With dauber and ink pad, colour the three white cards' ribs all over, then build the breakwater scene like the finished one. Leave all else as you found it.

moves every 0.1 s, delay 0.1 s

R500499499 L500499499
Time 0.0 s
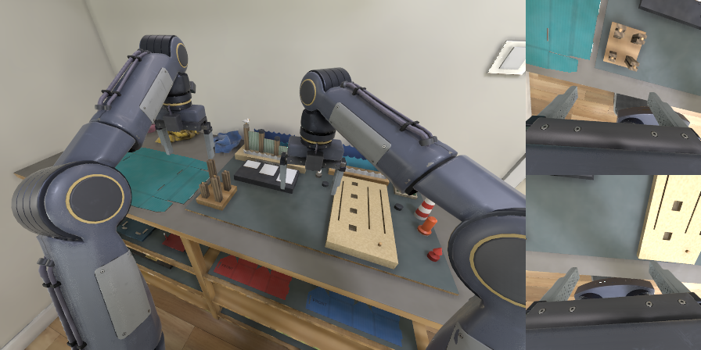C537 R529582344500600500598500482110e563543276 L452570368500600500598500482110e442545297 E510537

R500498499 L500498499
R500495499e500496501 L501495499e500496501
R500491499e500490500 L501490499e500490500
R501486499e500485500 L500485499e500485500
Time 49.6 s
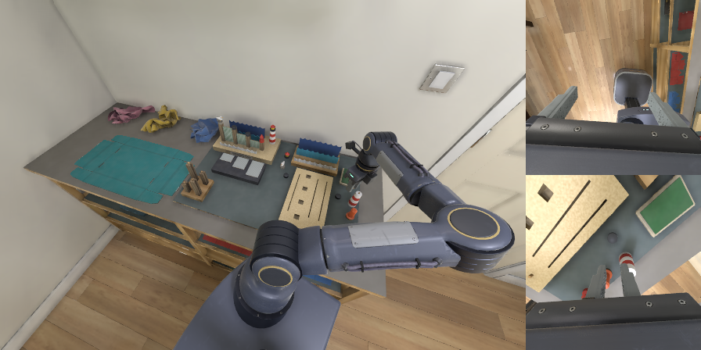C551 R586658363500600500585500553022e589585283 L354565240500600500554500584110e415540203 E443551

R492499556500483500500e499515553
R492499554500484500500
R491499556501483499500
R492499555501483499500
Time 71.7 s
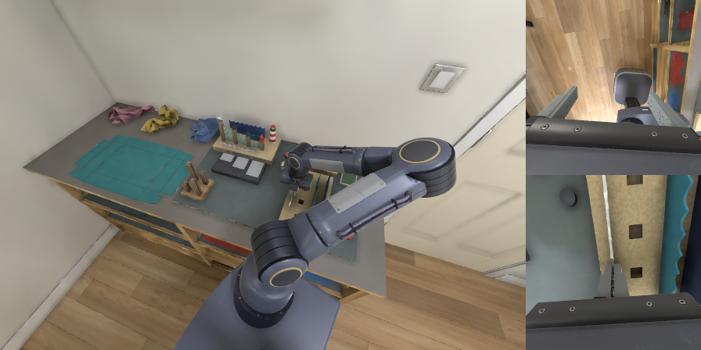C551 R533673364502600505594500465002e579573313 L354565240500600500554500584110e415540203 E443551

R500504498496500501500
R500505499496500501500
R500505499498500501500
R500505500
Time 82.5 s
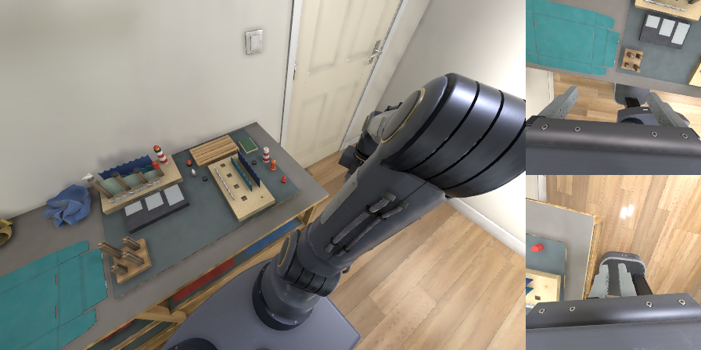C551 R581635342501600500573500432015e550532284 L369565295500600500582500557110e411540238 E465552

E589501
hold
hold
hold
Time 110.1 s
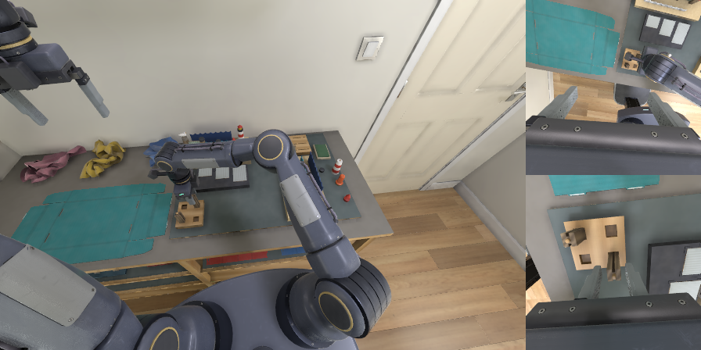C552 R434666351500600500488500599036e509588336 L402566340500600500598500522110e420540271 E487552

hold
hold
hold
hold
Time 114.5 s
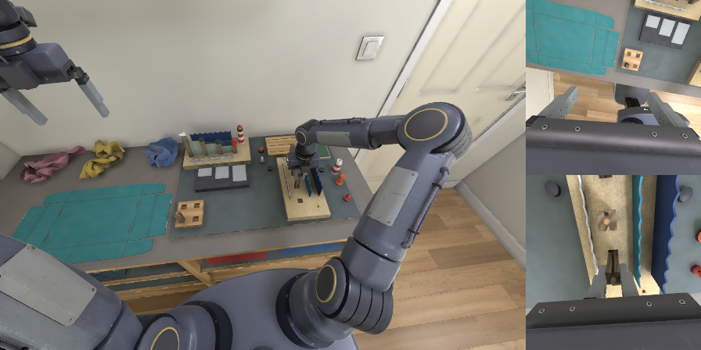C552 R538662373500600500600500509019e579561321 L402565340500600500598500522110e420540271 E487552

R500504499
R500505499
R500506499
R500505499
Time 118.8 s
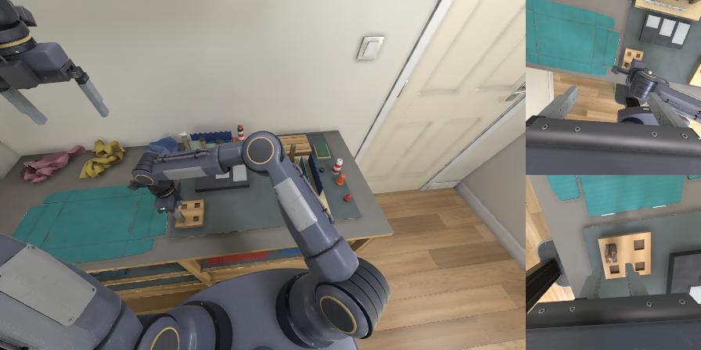C552 R425661335500600500491500600036e502585331 L402565340500600500598500522110e420540271 E487552

hold
hold
hold
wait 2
R503499500
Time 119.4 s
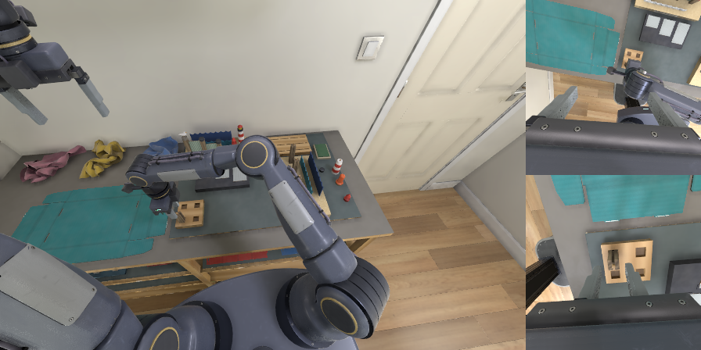C552 R423661335500600500488500599036e500586330 L402565340500600500598500522110e420540271 E487552

hold
hold
hold
R501505499
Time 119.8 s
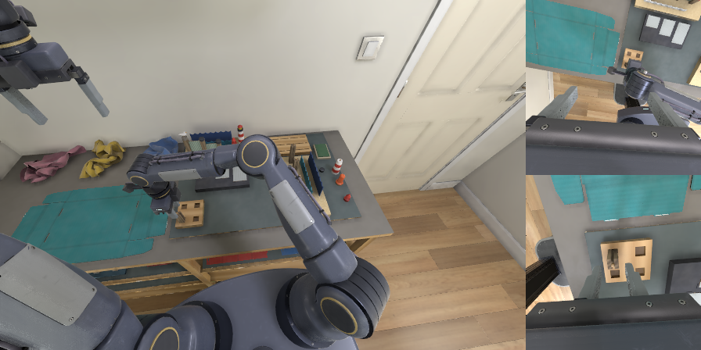C552 R424661335500600500489500599036e500586330 L402565340500600500598500522110e420540271 E487552

R501511499
R501517499
R501519499
R501518499
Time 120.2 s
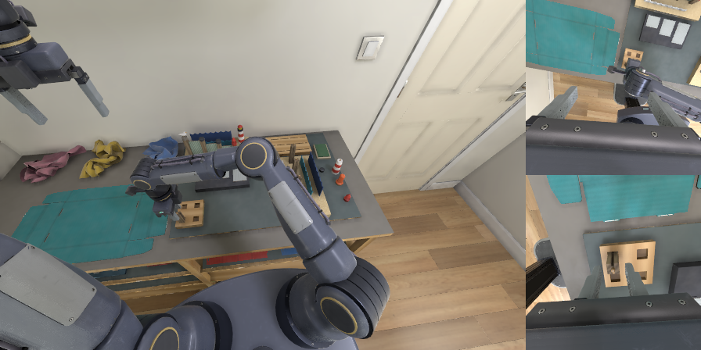C552 R424667335500600500489500599036e500588330 L402565340500600500598500522110e420540271 E487552

R501513499500500501464
R501507499
hold
hold
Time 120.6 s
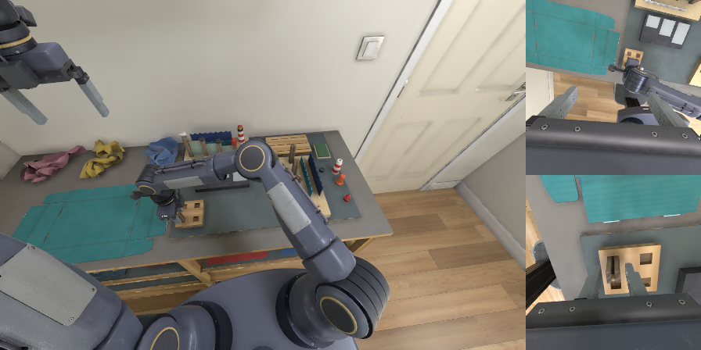C552 R424672335500600500489500599036e499590331 L402565340500600500598500522110e420540271 E487552

R501499499
hold
R501497499
R501489499
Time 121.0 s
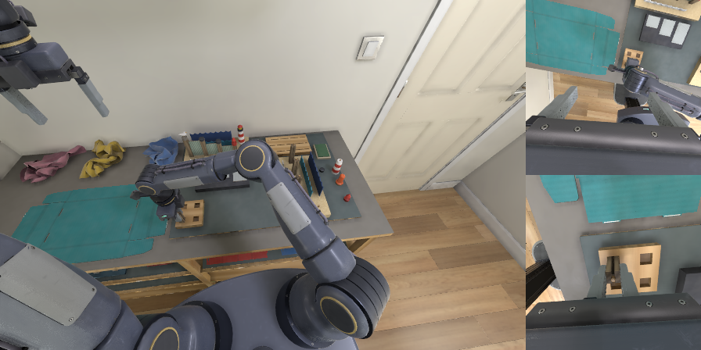C552 R424672335500600500489500599019e499591331 L402565340500600500598500522110e420540271 E487552

R503480500e505493501
R511475501500504500500e512488504
R522476503500508500500
R537482505500514500500
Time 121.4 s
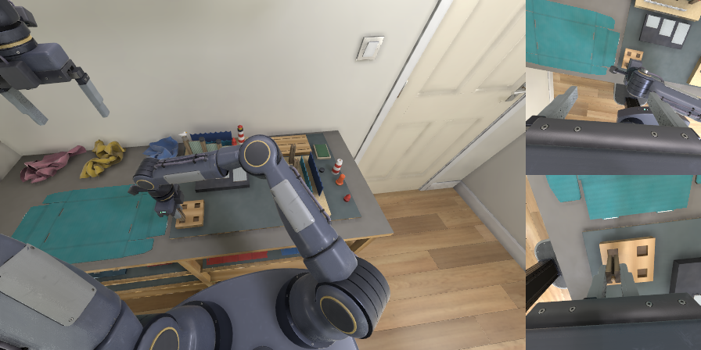C552 R426664335500600500492500600019e501587331 L402566340500600500598500522110e420540271 E487552

R549490507500519500500
R555497508499521499500
R556498509499521499500e547483509
R556498508500522500500e548484506
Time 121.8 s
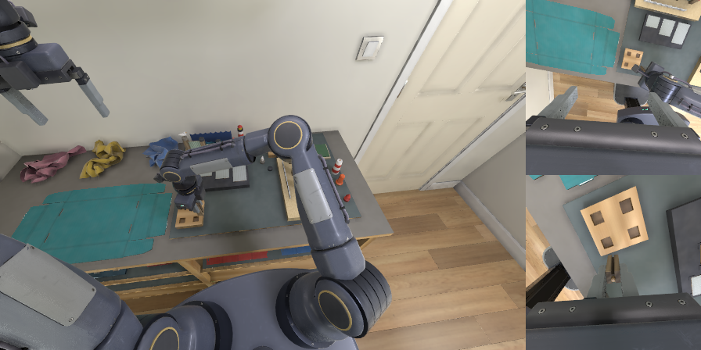C552 R446661338500600500519500598019e518577335 L402565340500600500598500522110e420540271 E487552

R556498508500522500500
R556498508499521499500
R554499508499521499500
R555499509500522500500
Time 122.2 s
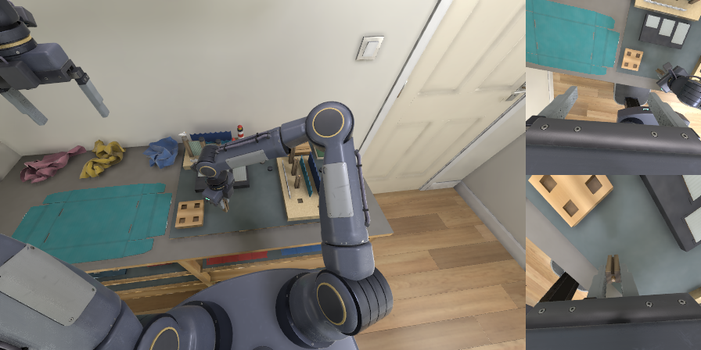C552 R469660342500600500549500587019e538569336 L402565340500600500598500522110e420540271 E487552

R555498508500521500500e543485488
R557498508500521499500e542486486
R555498508500521499500e538487483
R555498509500522500500
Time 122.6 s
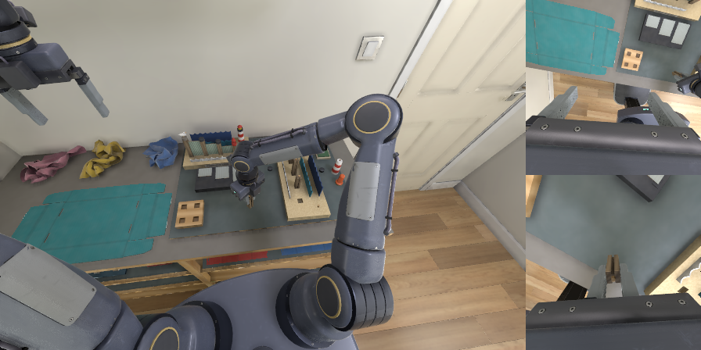C552 R492660346500600500573500568019e556562331 L402565340500600500598500522110e420540271 E487552

R555499508500522500500
R555499508500521500500
R555499508499521500500
R554498508499521499500
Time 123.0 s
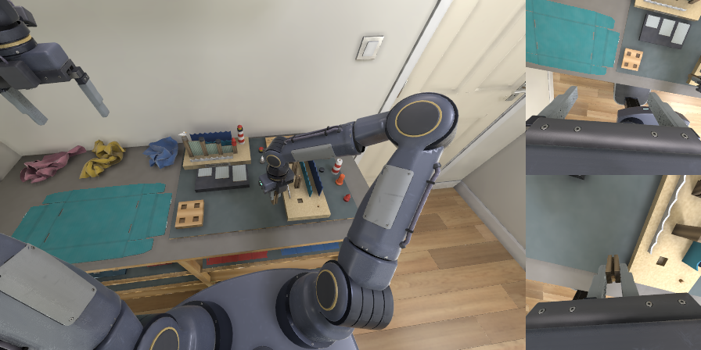C552 R515659350500600500591501542019e570556321 L402565340500600500598500522110e420540271 E487552

R554499508500521499500e523493479
R546504507500518499500
R536510506500514500500
R521515503500508500500
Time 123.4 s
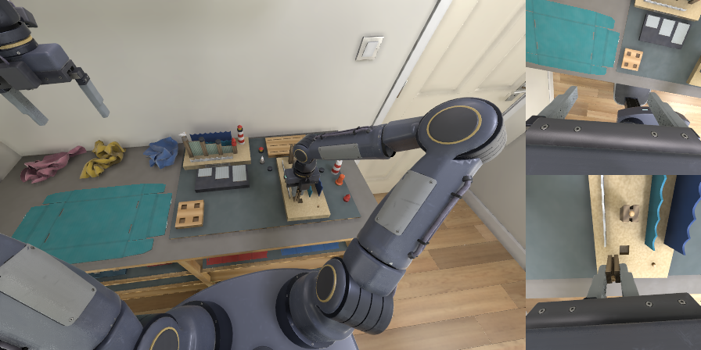C552 R537661353500600499599500513019e581553312 L402566340500600500598500522110e419540271 E487552

R510516501501504500500
R503511499
hold
hold
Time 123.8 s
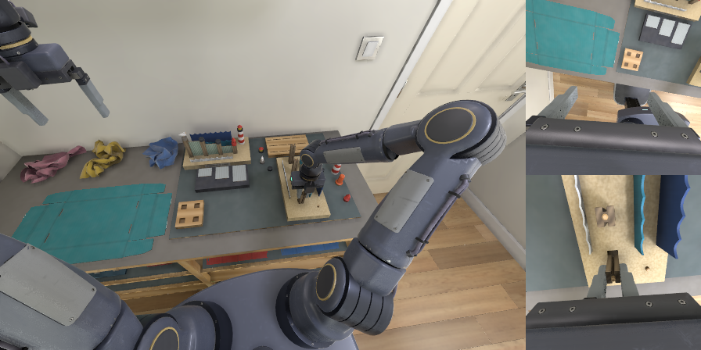C552 R540666354500600499600500509019e581555313 L402566340500600500598500522110e420540271 E487552

R500499499
hold
hold
hold
R499500499
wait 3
R500499500
R500500502
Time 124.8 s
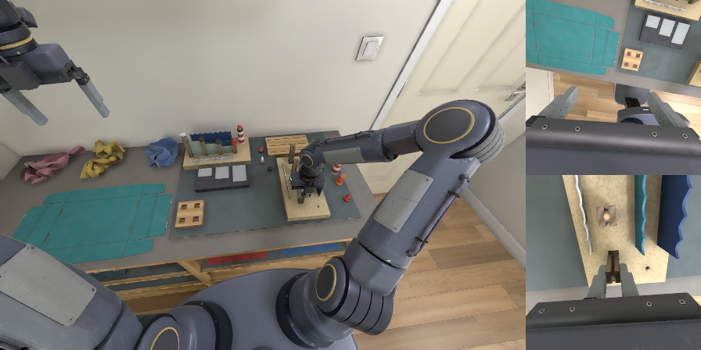C552 R540666354500600499600500509019e581555313 L402566340500600500598500522110e420540271 E487552

R500501503
R500503503501500500500
R500504502
R500504500
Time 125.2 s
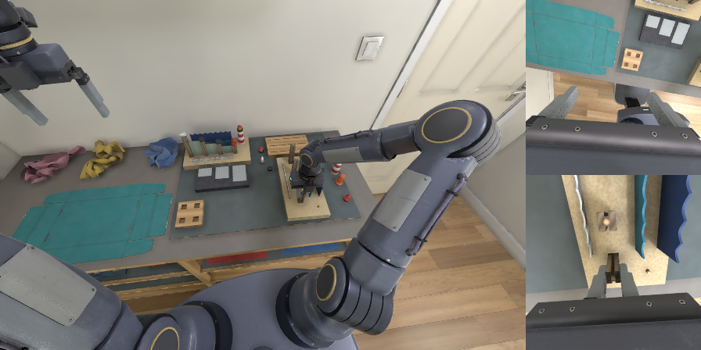C552 R540667355500600500600500509019e581556315 L402566340500600500598500522110e420540271 E487552

R500504499
R500505499
R500505499
R500504499
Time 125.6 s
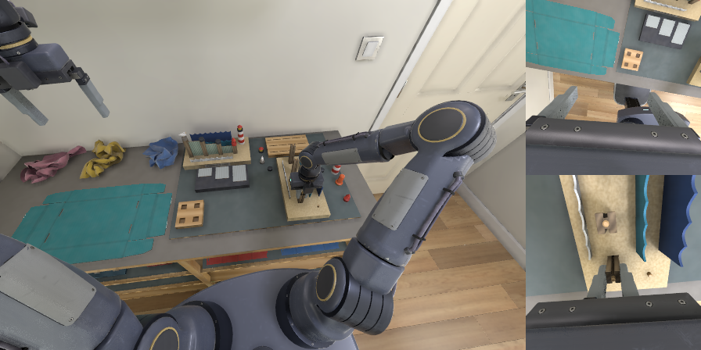C552 R540670355500600500600500509019e581557316 L402566340500600500598500522110e420540271 E487552

R500503499
hold
hold
R500500499500500500513
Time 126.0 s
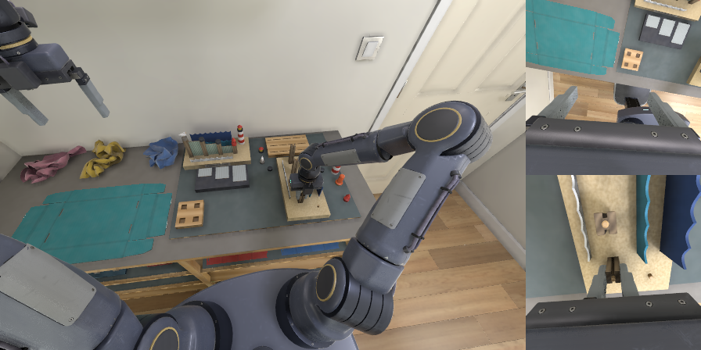C552 R540671355500600500600500509019e581557317 L402566340500600500598500522110e420540271 E487552

hold
hold
hold
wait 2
R500494499 L503504500500500500460
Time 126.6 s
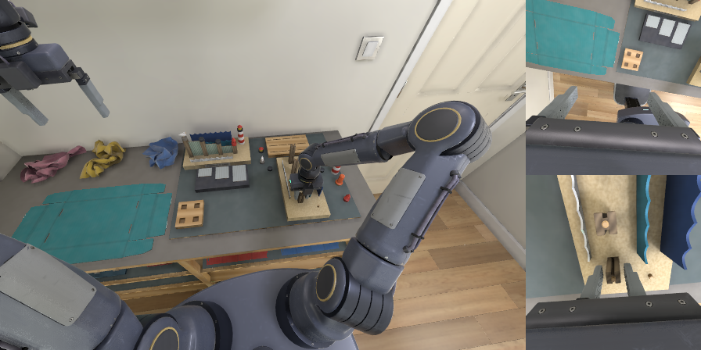C552 R540671355500600500600500509032e581557317 L402566340500600500598500522110e420540271 E487552

R500486499 L508511504500500500460
R501474500 L516522510500501500460
R502461501 L523532515
R503454501e503483474 L527539518500501500500
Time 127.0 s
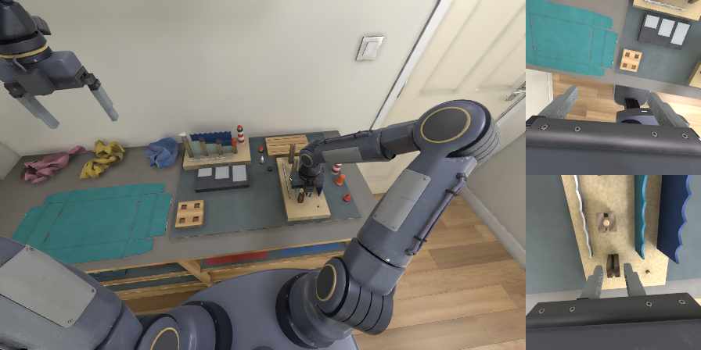C552 R540665355500600500600500509032e581555313 L405571342500600500598500522110e420539271 E487552

R505451502e503484473 L530543520501501500471
R506459503 L530542520501502500500
R505469502 L530542520
R503482501 L529543520
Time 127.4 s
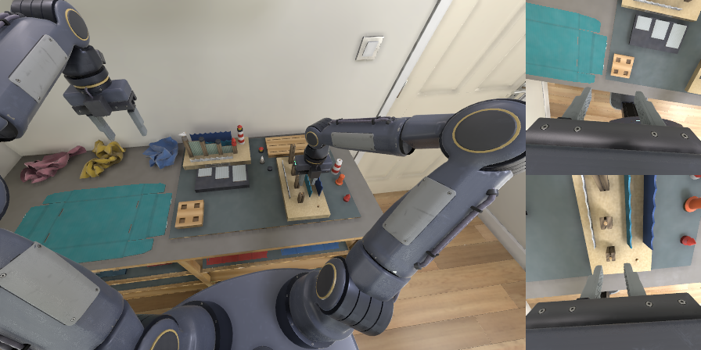C552 R542645357500600500600500509032e581547301 L418590352500600500598500520067e422540275 E487552

R501493500 L529542519500501500500
R500498499 L528541519500502500500
L529543520
L529542520501501499500
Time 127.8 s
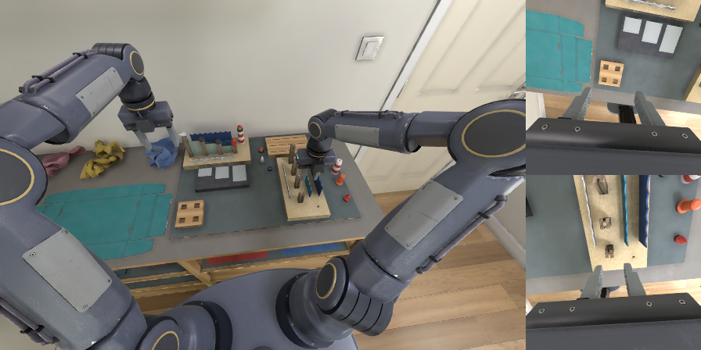C552 R542642357500600500600500509032e581546300 L429606360499600499598501518067e425543282 E487552

L529541519501501499500
L529542519501501500500
L529542520501502500500
L529541520
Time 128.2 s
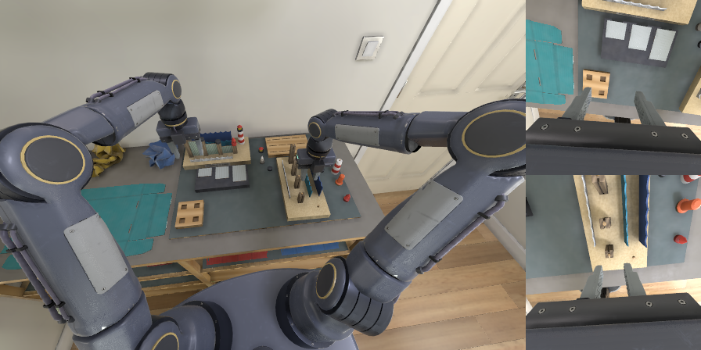C552 R542642357500600500600500509032e581546300 L442624368500600500599500517067e430549293 E487552

L529542519500501500500
L529543519500501500500
L529543520
L529542520501501500500
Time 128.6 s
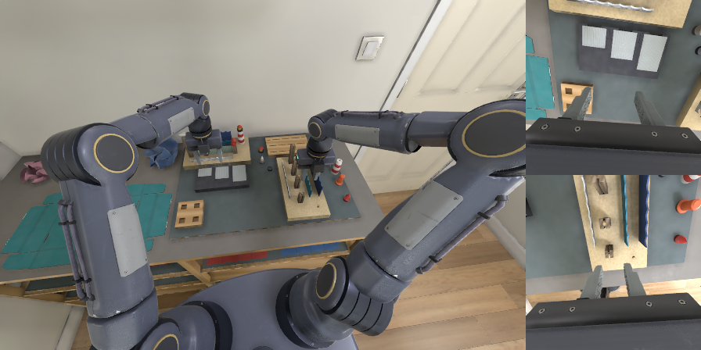C552 R542642357500600500600500509032e581546300 L454643377500600499599500515067e437558305 E487552

L528541520501502500500
L528541519
L528541519
L524535516501501499500
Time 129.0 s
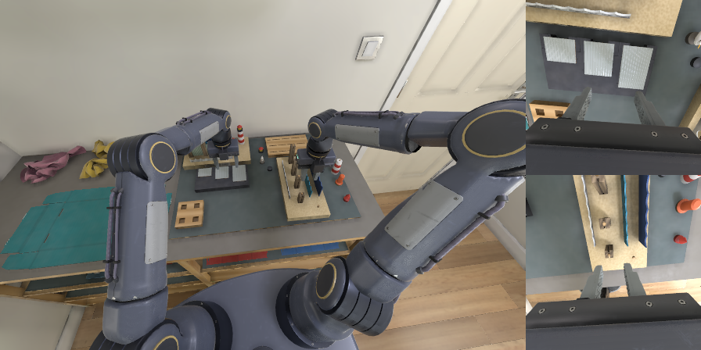C552 R542642357500600500600500509032e581546299 L466661386499600500599501513067e446573316 E487552

L518526512
L510515507
L504506502
hold
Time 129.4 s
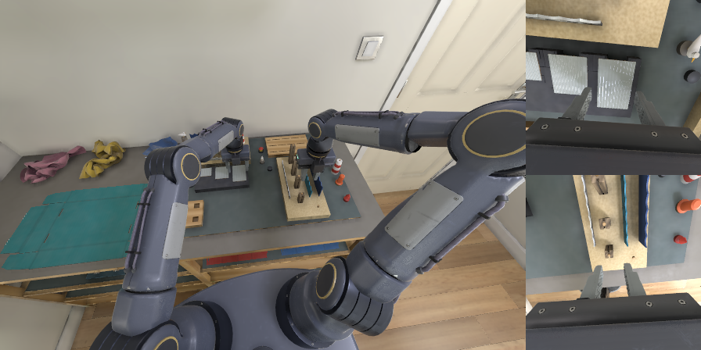C552 R542642357500600500600500509032e581546299 L474673392500600500599500512067e452586321 E487552

hold
hold
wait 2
L498498498
hold
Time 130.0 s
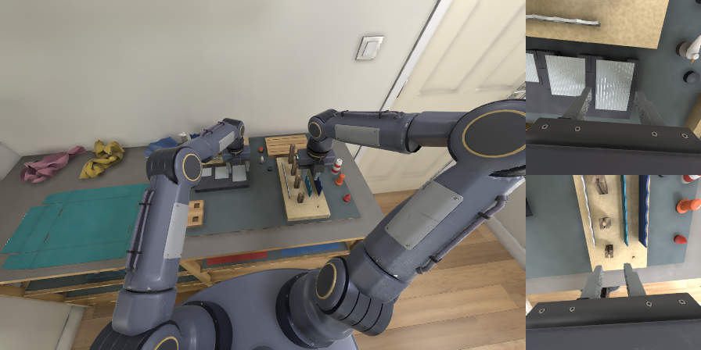C552 R542642357500600500600500509032e581546299 L474673392500600500599500512067e452586321 E487552

hold
hold
L500505500
L500511501
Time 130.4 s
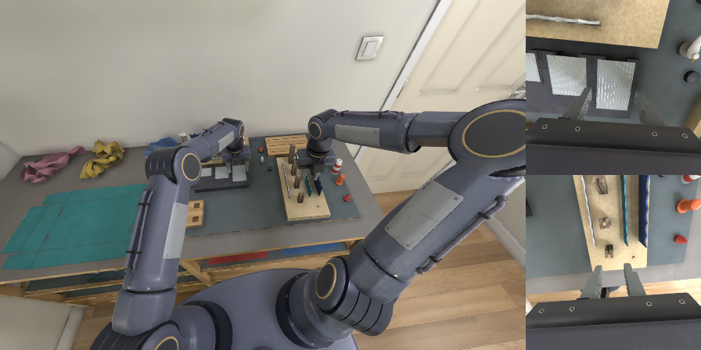C552 R542642357500600500600500509032e581546299 L474673392500600500599500512067e452586322 E487552

L500514500
L499513499500500500490
L499508499
L499502499
